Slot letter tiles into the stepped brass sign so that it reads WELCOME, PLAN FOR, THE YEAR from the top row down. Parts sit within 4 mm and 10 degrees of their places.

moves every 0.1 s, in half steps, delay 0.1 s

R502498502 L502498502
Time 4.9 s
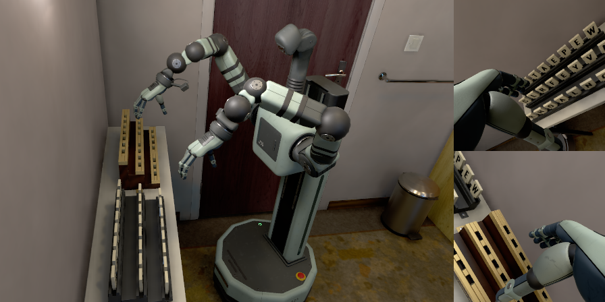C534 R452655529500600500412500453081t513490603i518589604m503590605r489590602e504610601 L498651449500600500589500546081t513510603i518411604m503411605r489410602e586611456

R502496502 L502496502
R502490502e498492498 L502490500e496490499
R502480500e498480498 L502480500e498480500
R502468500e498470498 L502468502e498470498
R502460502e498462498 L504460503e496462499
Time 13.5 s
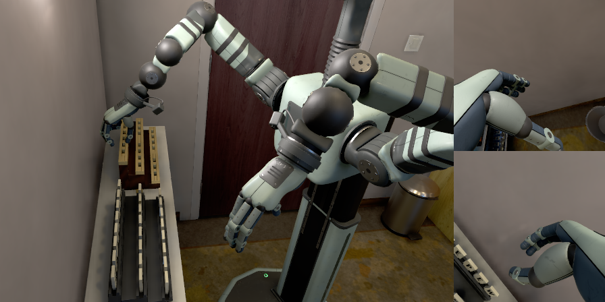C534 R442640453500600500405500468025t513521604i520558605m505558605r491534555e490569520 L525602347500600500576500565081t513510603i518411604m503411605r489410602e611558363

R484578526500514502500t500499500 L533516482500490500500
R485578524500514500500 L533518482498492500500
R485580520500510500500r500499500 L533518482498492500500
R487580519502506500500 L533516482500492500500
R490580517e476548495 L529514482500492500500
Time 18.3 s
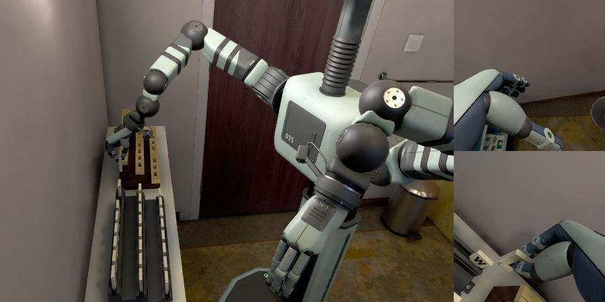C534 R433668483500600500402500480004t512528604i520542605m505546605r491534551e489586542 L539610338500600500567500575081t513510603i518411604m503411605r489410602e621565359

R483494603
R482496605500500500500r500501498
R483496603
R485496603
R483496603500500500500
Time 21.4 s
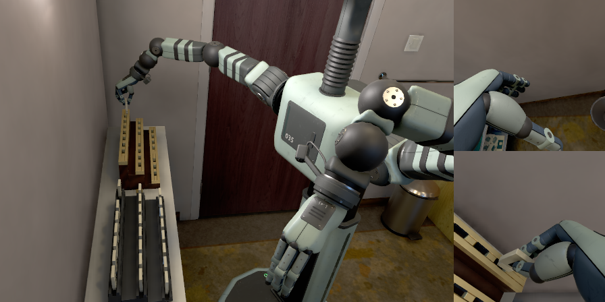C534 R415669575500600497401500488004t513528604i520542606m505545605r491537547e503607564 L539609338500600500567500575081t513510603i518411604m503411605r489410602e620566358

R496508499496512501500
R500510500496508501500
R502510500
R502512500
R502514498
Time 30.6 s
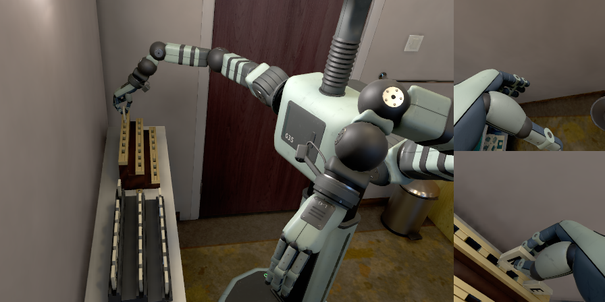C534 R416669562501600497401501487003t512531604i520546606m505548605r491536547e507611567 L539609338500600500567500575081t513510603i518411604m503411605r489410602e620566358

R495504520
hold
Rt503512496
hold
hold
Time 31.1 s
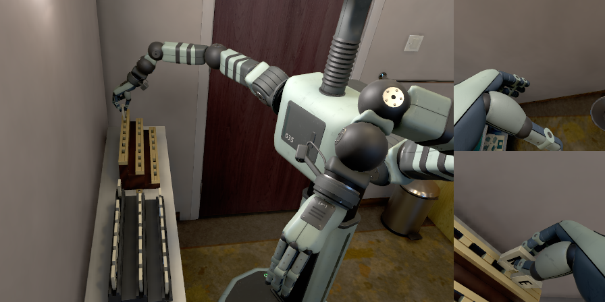C534 R415670565501600497401500487003t513530604i520546606m505548605r491536547e506610566 L539609338500600500567500575081t513510603i518411604m503411605r489410602e620566358

hold
R504498497
R506498497
hold
R504496499
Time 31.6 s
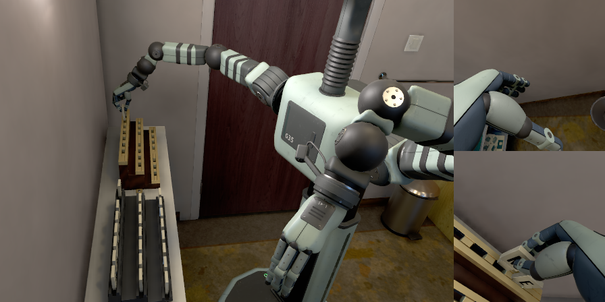C534 R415670565501600497401500487003t513530604i520546606m505547605r491536547e506611566 L539609338500600500567500575081t513510603i518411604m503411605r489410602e620566358

hold
hold
R508504499501500506500
R512510500502500512500
R510512501503500510500
R506512501
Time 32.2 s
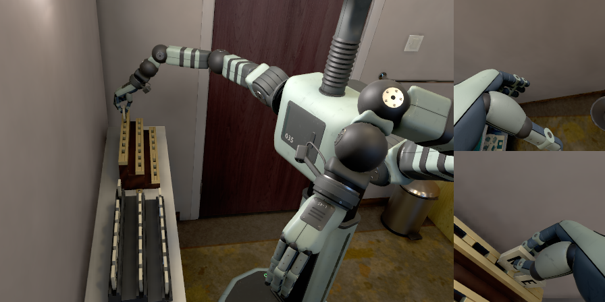C534 R416672565495600499401495488003t513530604i520546606m505547605r491536547e510617569 L539609338500600500567500575081t513510603i518411604m503411605r489410602e620566358

R502514498
R502518498
R502514498
R504512501
hold
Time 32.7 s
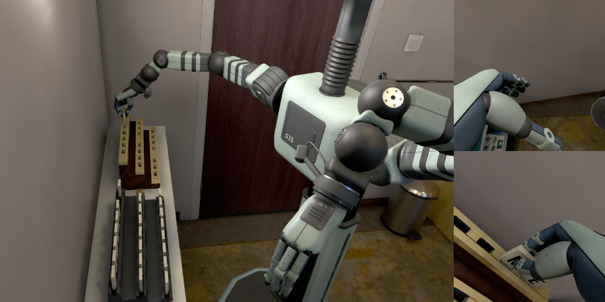C534 R416677565495600499401495487003t513530604i520546606m505547605r491536547e510617569 L539610338500600500567500575081t513510603i518411604m503411605r489410602e620566358

hold
hold
hold
Rt502509497i499495498m500496498
Rt501503499i500498499m500499499
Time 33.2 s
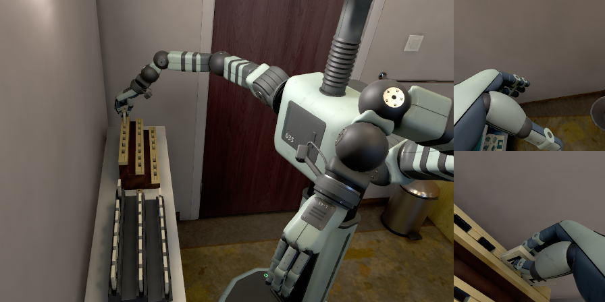C534 R416677565495600499401494487003t513530604i520546606m505547605r491536547e510617569 L539610338500600500567500575081t513510603i518411604m503411605r489410602e620566358

Rt500499500i500501500m500501500
hold
Ri500501500m500501500
Rt500499500i500501500m500501500
Rt500497500i500503500m500503500
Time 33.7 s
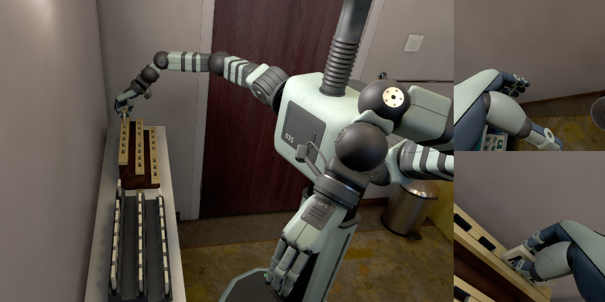C534 R416677565495600499401495487007t513528605i520548606m505549605r491536547e510617569 L539609338500600500567500575081t513510603i518411604m503411605r489410602e620566358

Rt500495500i500504500m500504500
Rt500497500i500505500r500499502
Rt500499500r500499504
R502496498r500498505
R502482498r500499505
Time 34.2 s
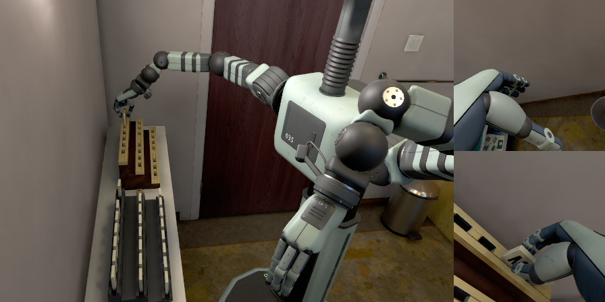C534 R416677565495600499401495487015t513525605i520553606m505553605r492534551e510617569 L539609338500600500567500575081t513510603i518411604m503411605r489410602e620566358

R504468499r500499504
R507466491r500500503
R515472478
R528486455e519534507
R539500433t500499500i500501500m500502501
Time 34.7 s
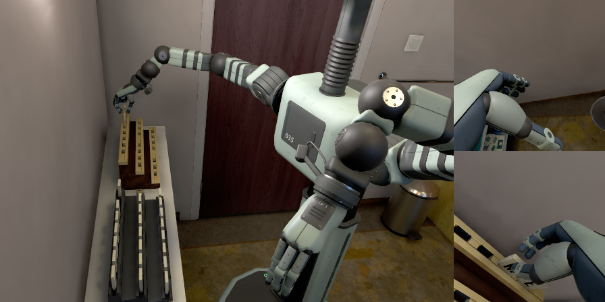C534 R419671560495600499401494487015t513525605i520553606m505553605r492534555e513621570 L539609338500600500567500575081t513510603i518411604m503411605r489410602e620566358

R547510417500498500500t500498500i500502500m500503501
R552516410m500502500
R552520408500498498500
R553522406e508518499
R550522408498496498500e501512496
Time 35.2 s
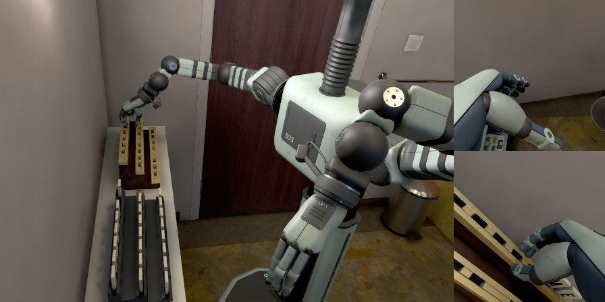C534 R431675537495600500401495486019t513523605i520555606m505555605r492534555e518629571 L539609338500600500567500575081t513510603i518411604m503411605r489410602e620566358

R550522408498496498500e493500495
R552522408501496496500e482484496
R552522408501496496500e469466492
R550520410500496498500e453428488
R548520411500496498500
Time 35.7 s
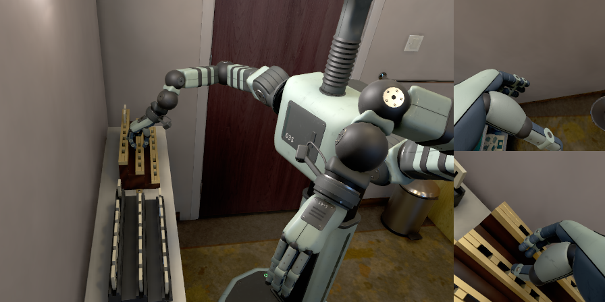C534 R444682513497600500402497483019t513523605i520555606m505555605r492534555e512622569 L539610338500600500567500575081t513510603i518411604m503411605r489410602e620566358

R550522414e414364444
R550520414500498498500e407376411
R552522410
R550522408
R548522408
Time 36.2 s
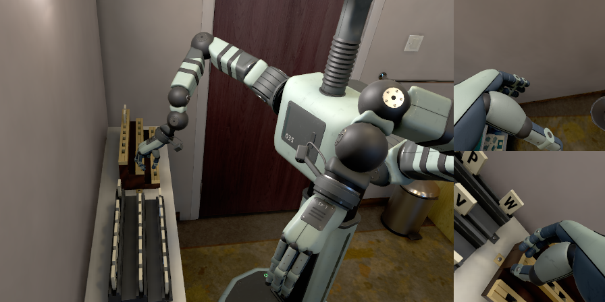C534 R456688489499600500402499481019t513523605i520555606m505555605r492534555e489595546 L539610338500600500567500575081t513510603i518411604m503411605r489410602e620566358

R548522409
R547524415500498500500
R542524425
R532522444
R521518466
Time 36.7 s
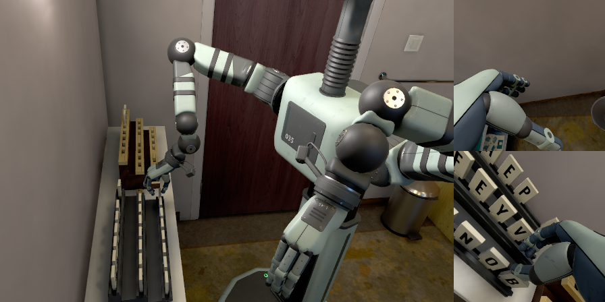C534 R467695468500600500402500479019t513523605i520555606m505555605r492534555e478594512 L539610338500600500567500575081t513510603i518411604m503411605r489410602e621566359

R510510487
R502504498
Re499504506
hold
hold
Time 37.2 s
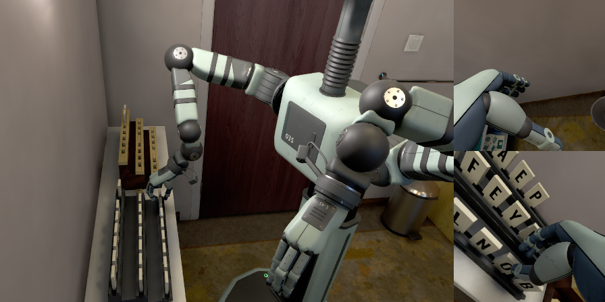C534 R469697466500600500402500480019t513523605i520555606m505555605r492534555e478595509 L539609338500600500567500575081t513510603i518411604m503411605r489410602e621566358

hold
hold
R499498504
hold
R499500504
hold
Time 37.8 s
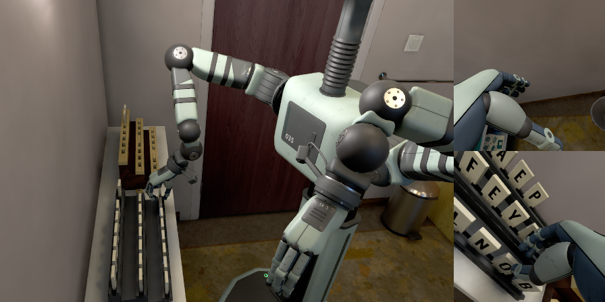C534 R468697466500600500402500480019t513523605i520555606m505555605r492534555e478595510 L539610338500600500567500575081t513510603i518411604m503411605r489410602e621566358

hold
hold
R504508503
R503518504t500502500i500498500m500499500
R501526504m500498500
R502526502t500503500i500497500m500499500
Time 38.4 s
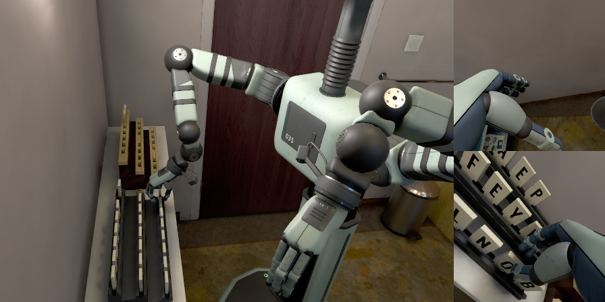C534 R468699467500600500402500480018t513524605i520554606m505555605r492534555e477598509 L539610338500600500567500575081t513510603i518411604m503411605r489410602e621566358

R502520502t500505500i500495500m500496500
R502514502t500506500i500494500m500495501
Rt500505500i500493500
R502502502t500505500i500493500m500495500
Rt500501499i500497499m500494499
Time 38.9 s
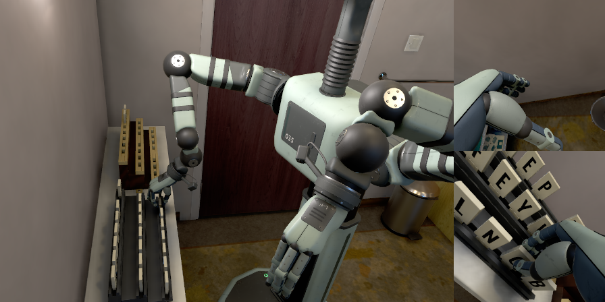C534 R468704467500600500402500480006t513530605i521548606m505549606r492534555e477600508 L539610338500600500567500575081t513510603i518411604m503411605r489410602e621566358

R502498500i499499498m500494499
R502484500t500507498i498494498m500498499
R500464502t501513497i499494498m499499499r500500498
R499436506t501517495i499492498m499497498
R496416512t502515495i498492497m499494497r500500497e515442542
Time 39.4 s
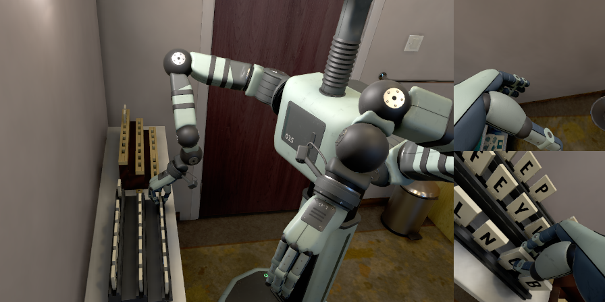C534 R468699467500600500402500480004t512530605i521546606m505548606r492534554e478595510 L539610338500600500567500575081t513510603i518411604m503411605r489410602e621566358

R486406528m500493496e523442572
R476410547500502500500t502513496r500500498e531450599
R465428566
R455450581i498492497r500500498
R450470590500502498500
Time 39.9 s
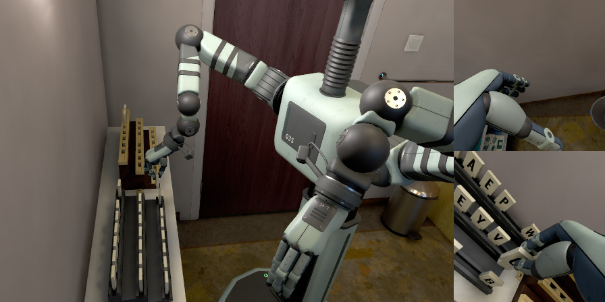C534 R462677478499600500402499480003t512530605i521545606m506547605r492534551e487586538 L539610338500600500567500575081t513510603i518411604m503411605r489410602e621566359

R447482594t503514495r500500498
R447488596498504500500
R447490594r500501498
R448492592500504500500
R448492592500504500500e551602545
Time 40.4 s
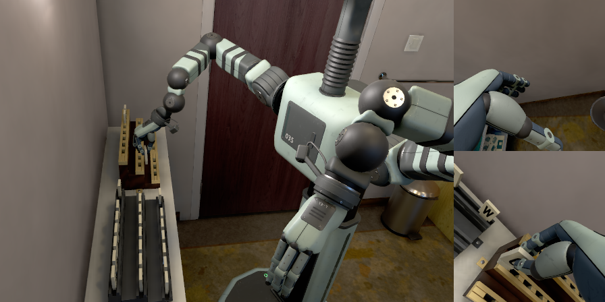C534 R447673503500600499401500483003t512530605i521545606m506547605r492534548e505609566 L539609338500600500567500575081t513510603i518411604m503411605r489410602e620566358

R449492594500504500500e541578524
R449492600502504500500r500501499
R447488594500504502500
R447488594
R447490596502502500500
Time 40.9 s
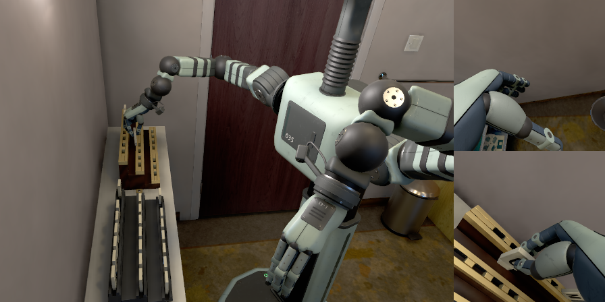C534 R433671528500600498401500487003t512530605i521545606m506547605r491536547e513622570 L539610338500600500567500575081t513510603i518411604m503411605r489410602e620566358

R447490594
R450492588
R455496581
R468502562
R479504540
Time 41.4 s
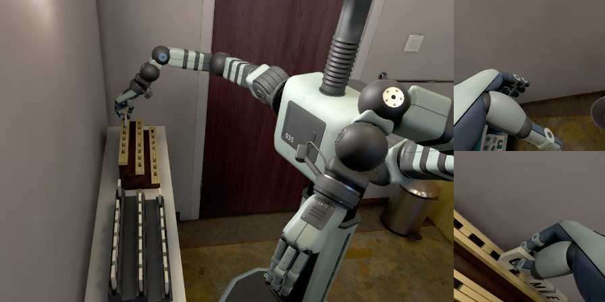C534 R420669551501600499401500487003t512530605i521545606m506547605r491536547e509616568 L539609338500600500567500575081t513510603i518411604m503411605r489410602e620566358

R491504519
hold
hold
hold
Rt504514495
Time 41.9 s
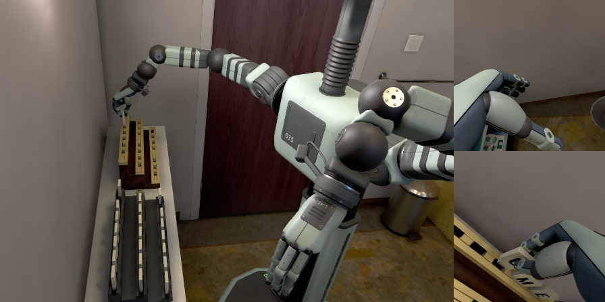C534 R418671555500600499401500487003t512530605i521545606m506547605r491536547e508614568 L539609338500600500567500575081t513510603i518411604m503411605r489410602e620566358

hold
R504496497
hold
R504496497
hold
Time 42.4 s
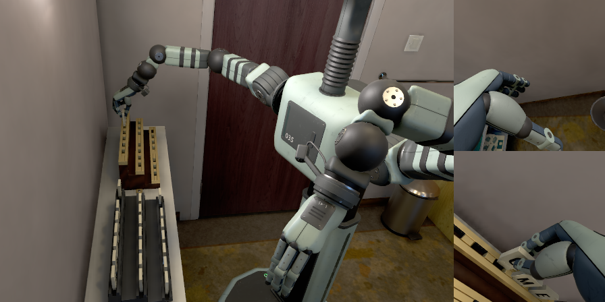C534 R418670554500600499401500488003t513530605i521545606m506547605r491536547e509615568 L539609338500600500567500575081t513510603i518411604m503411605r489410602e620566358

R504498499
hold
R504504501501504504500
R506508501503506506500
R506510501501506504500
R506512501
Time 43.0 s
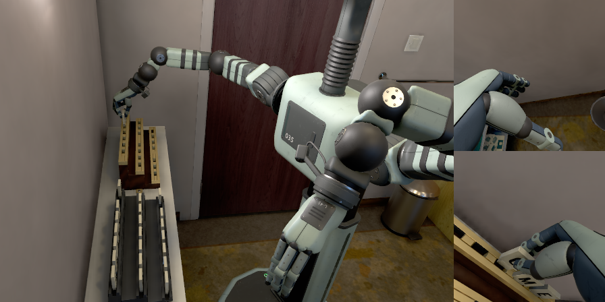C534 R418672554498600500401498490003t513530605i521545606m506547605r491536547e510618569 L539609338500600500567500575081t513510603i518411604m503411605r489410602e620566358

R504516501
R504518501
R502514500
R502512500
hold
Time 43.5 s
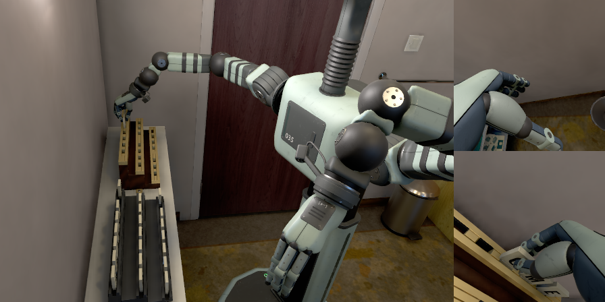C534 R419676555498600500400498491003t513530605i521545606m506547605r491536547e510618569 L539609338500600500567500575081t513510603i518411604m503411605r489410602e620566358

R504502499
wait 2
Rt503511497i498494498m499496498
Rt501504499i499498499m500499499
Rt500499500i500501500m500501500
hold
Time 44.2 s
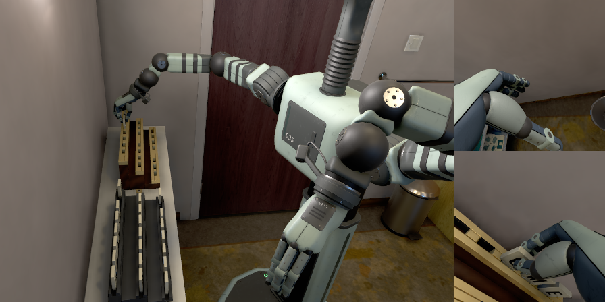C534 R418677554497600500400497491004t513530605i521546606m506548605r491536547e510618569 L539610338500600500567500575081t513510603i518411604m503411605r489410602e620566358

Ri500501500m500501500
Rt500499500i500501500m500501500
Rt500497500i500503500m500503500
Rt500494499i500507499m500505500r500499502
Rt500497499i499506499r500499504
